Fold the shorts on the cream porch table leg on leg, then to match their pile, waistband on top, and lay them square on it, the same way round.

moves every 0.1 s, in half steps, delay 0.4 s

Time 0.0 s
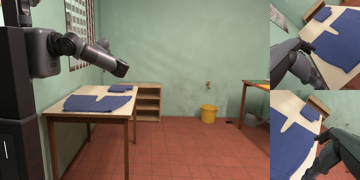C513 R447543622501600500524500597096t517487622i529606624m506607625r482607621e476528521 L346543610500600501476501403096t517513622i529394623m506393625r482393621e310567545

hold
E490498
E465492
E431484
E402476
E387473
E392474
E415480
E449488
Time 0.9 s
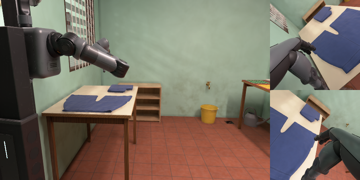C513 R447543622501600500524500597096t517487622i529606624m506607625r482607621e476528521 L346543610500600501476501403096t517513622i529394623m506393625r482393621e310567545

hold
hold
hold
hold
hold
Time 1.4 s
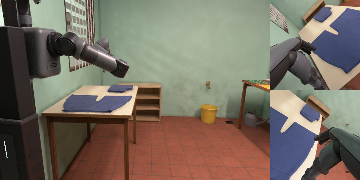C513 R447543622501600500524500597096t517487622i529606624m506607625r482607621e476528521 L346543610500600501476501403096t517513622i529394623m506393625r482393621e310567545

hold
B500500499
B501500495
B501500488
B502500479
R503500499 B503500470
L503500499 B505500463
B505500457
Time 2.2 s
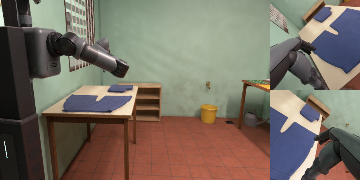C513 R448543621501600500526500597096t517487622i529606624m506607625r482607621e476528520 L347543611500600501475501403096t517513622i529394623m506393625r482393621e311567546

L502500501 B506500451
R501500498 B506500444
B507500438
B508499433
R502500498 B508499429
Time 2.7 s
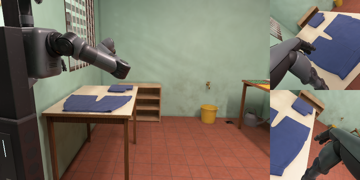C513 R463544610501600500537500593096t517487622i529606624m506607625r482607621e478528504 L362543613500600500463501407096t517513622i529394623m506393625r482393621e318567554

L502500500 B509499425
B509499422
B509499419
B509499417
B510499416
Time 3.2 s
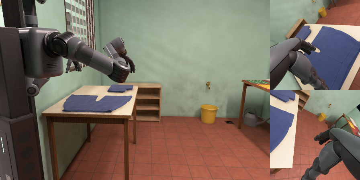C513 R488544584500600500559500581096t517487622i529606623m506607625r482607621e477528476 L390543611500600500442501419096t517513622i529394623m506393625r482393621e334567565

B510499415
B510499416
B510499417
B509499419
B509499422
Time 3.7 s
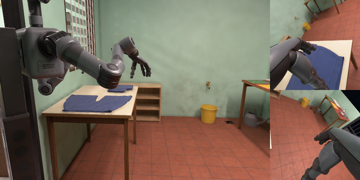C513 R509543544500600500581500559096t517487622i529606623m506607625r482607621e465528445 L424543600501600500420501440096t517513622i529394623m506393625r482393621e357567573

B509499426
B508499430
B507499434
B507499439
B507499445
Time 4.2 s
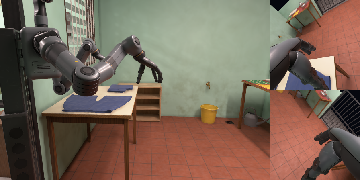C513 R516544500500600500595500532096t517487622i529606623m506607625r482607621e445528419 L452543579501600500406501467096t517513622i529394623m506393625r482393621e380567574

B506499452
R500500503 B504499458
B503499465
B503499472
R499498502 B503499480
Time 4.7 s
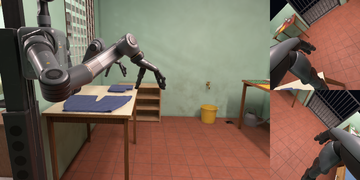C513 R513543466500600500600500509096t517487622i529606624m506607625r482607621e426528404 L469543557501600500400501490096t517513622i529394623m506393625r482393621e397567570

L500500503 B502500487
R502500504 L499500504
R501500503 B503500499
B509500501
B516500501
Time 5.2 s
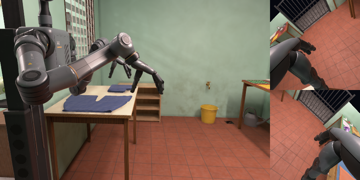C513 R509543451500600500600500498096t517487622i529606623m506607625r482607621e417528400 L475543546501600500400501501096t517513622i529394623m506393625r482393621e404567567

B523500502
B530500502
B536500503
B542500503
B548500503
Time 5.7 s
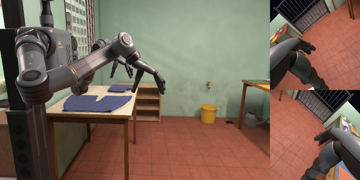C513 R514543450500600499600500497096t517487622i529606624m506607625r482607621e423528399 L481542546501600500400501502096t517513622i529394623m506393625r482393621e410567567

B553500503
B557500502
B560500502
B564500502
B568500502
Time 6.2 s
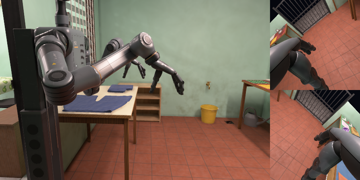C513 R535543450500600499600500498096t517487622i529606624m506607625r482607621e447528399 L502542546501600500400501502096t517513622i529394623m506393625r482393621e434567566

B570500502
B571501501
B573501501
L500500500 B573501500
B573500499
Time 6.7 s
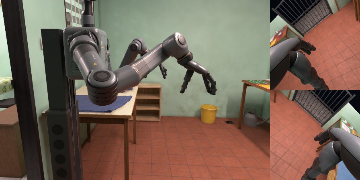C513 R570543449500600499600500498096t517487622i529606624m506607625r482607621e483528398 L537542545501600500400501502096t517513622i529394623m506393625r482393621e469567566

B572500499
B570500500
B568500501
B566500500
B562500500
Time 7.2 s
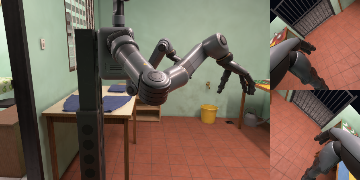C513 R614544449500600499600500498096t517487622i529606624m506607625r482607621e522528398 L580543545501600500400501501096t517513622i529394623m506393625r482393621e509567565

B558500500
B553500500
B548500500
B543500500
B537500500
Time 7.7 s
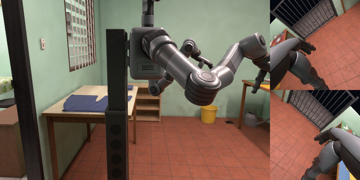C513 R649544449500600499600500498096t517487622i529606624m506607625r482607621e557528398 L615543544500600500400500501096t517513622i529394623m506393625r482393621e543567565

B531500500
B524500500
B518500500
B511500500
hold
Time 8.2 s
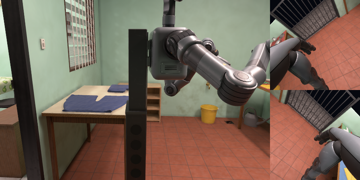C513 R670544448500600499600500498096t517487622i529606624m506607625r482607621e580528397 L636543544500600500400500501096t517513622i529394623m506393625r482393621e566567564

B503500503
B506500509
B510501517
B514501525
R506502505 B519501532
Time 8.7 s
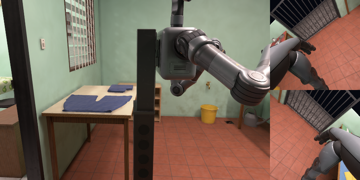C513 R677544449500600499600500498096t517487622i529606624m506607625r482607621e586528397 L643543544501600500400501501096t517513622i529394623m506393625r482393621e571567565

B523501538
L500500503 B526502545
B529502551
B533502555
B536502559
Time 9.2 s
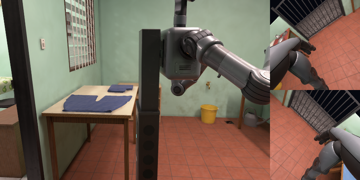C513 R691543463500600499600500508096t517487622i529606623m506607625r482607621e605528403 L647543555501600500400501491096t517513622i529394623m506393625r482393621e574567568

R503502503 L503502503 B539503565
B541503570
R501500504 B544503573
B545504575
B547504579
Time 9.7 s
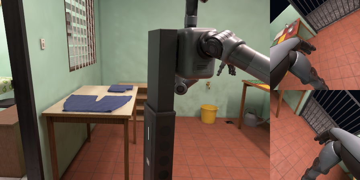C513 R713543495500600500596500527096t517487622i529606624m506607625r482607621e646528422 L653542576501600500404501472096t517513622i529394623m506393625r482393621e579567576

B548504580
B549504581
B549504584
B549505583
L496500501 B550505582
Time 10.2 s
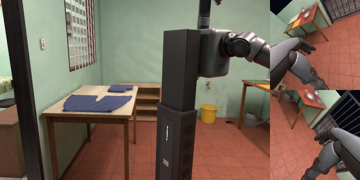C513 R737544556500600500583500556096t517487622i529606624m506607625r482607621e692528461 L653543613501600500418501443096t517513622i529394623m506393625r482393621e583567589

B549504580
B547504578
B546504577
B544504575
B542504570
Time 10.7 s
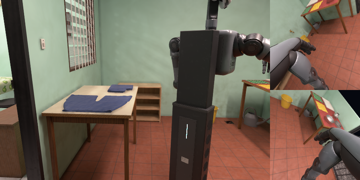C513 R739544620500600500561500579096t517487622i529606623m506607625r482607621e727528516 L642543649500600500440501420096t517513622i529394623m506393625r482393621e583567603

B540504566
B537503561
B534503554
B531503549
R499498496 B527502542
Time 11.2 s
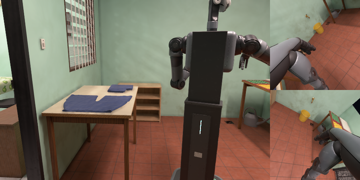C513 R726544671500600500538500592096t517487622i529606623m506607625r482607621e742528572 L625543673500600500463501407096t517513622i529394623m506393625r482393621e579567615

B523502535
L501498498 B520502528
B516501523
R502498496 B512501515
L502498496 B508501511
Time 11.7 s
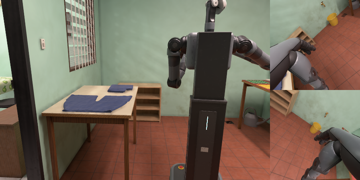C513 R705544710501600500517500599096t517487622i529606623m506607625r482607621e742528611 L606543690500600500484500401096t517513622i529394623m506393625r482393621e575567622

hold
B505501502
B516501502
B531501501
L499506513 B545501494
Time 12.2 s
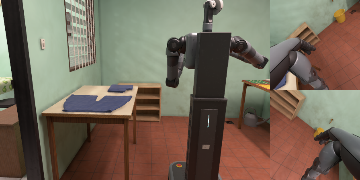C513 R698544720501600500511500599096t517487622i529606623m506607625r482607621e741528624 L600543695500600500490500401096t517513622i529394623m506393625r482393621e574567625

R502510517 B554500489
B559499489
B559499489
B554498491
B546498492
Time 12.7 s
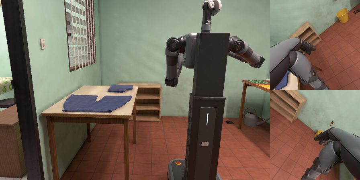C513 R697543739501600500509500600096t517487622i529606623m506607625r482607621e742528645 L599543712500600501492501400096t517513622i529394623m506393625r482393621e574567642

B535498493
B521498496
B507498498
B501498504
B501498512
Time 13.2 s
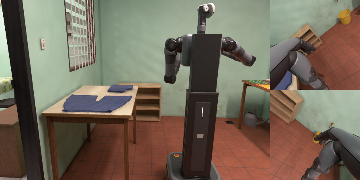C513 R701544766501600499510500599096t517487622i529606623m506607625r482607621e745528670 L604543740500600500490500400096t517513622i529394623m506393625r482393621e577567670

B504498520
B506499527
B508499532
R498500503 B510499536
L498498496 B511499541
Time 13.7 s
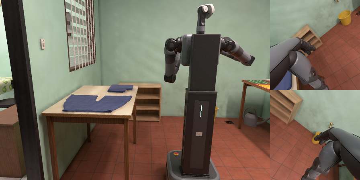C513 R701543767500600500509500600096t517487622i529606623m506607625r482607621e745528674 L603542740500600501491501400096t517513622i529394623m506393625r482393621e577567671

B512499547
B513499552
R498502503 B515499557
B517499563
R497500500 B518500569
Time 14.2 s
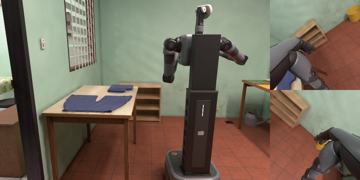C513 R680543783501600500495500600096t517487622i529606623m506607625r482607621e738528696 L588542742500600501506501400096t517513622i529394623m506393625r482393621e572567670

B518500574
L497500497 B519500578
L497500497 B520500581
B522501585
B522501589
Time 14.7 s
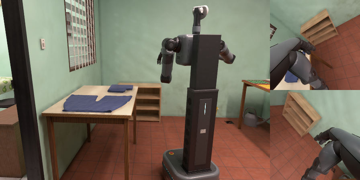C513 R650544799500600500475500597096t517487622i529606623m506607625r482607621e721528728 L567543741500600501525501403096t517513622i529394623m506393625r482393621e566567665

B523501591
B523501592
B524502594
R499498498 L499500498 B524502596
B524502595
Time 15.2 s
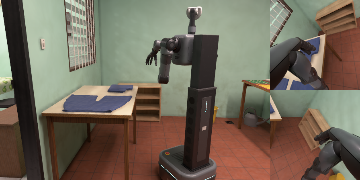C513 R597544810500600500446500584096t517487622i529606623m506607625r482607621e690528762 L537543729500600500554501416096t517513622i529394623m506393625r482393621e559567657

R498500498 B524502593
B524502594
B523502592
B523503590
B523503587
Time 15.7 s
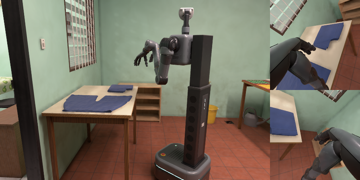C513 R547544805501600500424500565096t517487622i529606623m506607625r482607621e645528788 L513543710500600500576501435096t517513622i529394623m506393625r482393621e555567647

B522503584
B521502579
B520502575
B519502571
B518502568
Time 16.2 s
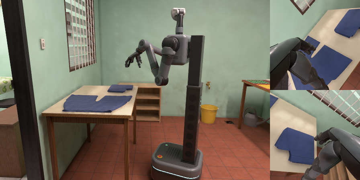C513 R497544783500600500407500538096t517487622i529606623m506607625r482607621e595528798 L494543682500600500593501463096t517513622i529394623m506393625r482393621e554567636

R502500501 B517502562
B516502557
B514502551
L502498501 B513502546
B511502540
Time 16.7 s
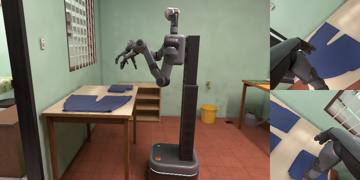C513 R462544753500600501401500512096t517487622i529606623m506607625r482607621e554528794 L486543655499600500599501489096t517513622i529394623m506393625r482393621e556567627

R502498501 B510501535
B508501529
L500500503 B507501523
R503500503 B505501518
B503501512
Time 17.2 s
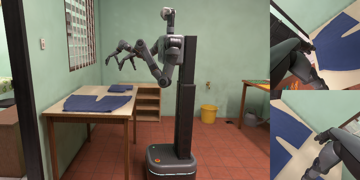C513 R443544728500600501400500494096t517487622i529606623m506607625r482607621e528528786 L485543636499600500600501507096t517513622i529394623m506393625r482393621e558567621

B501501506
hold
hold
hold
hold
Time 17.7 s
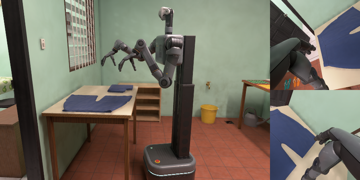C513 R437544718500600501401500487096t517487622i529606623m506607625r482607621e520528783 L485543629499600500599501514096t517513622i529394623m506393625r482393621e559567620

B500500500 E503500
E520502
E550505
E584508
E608511
E616512
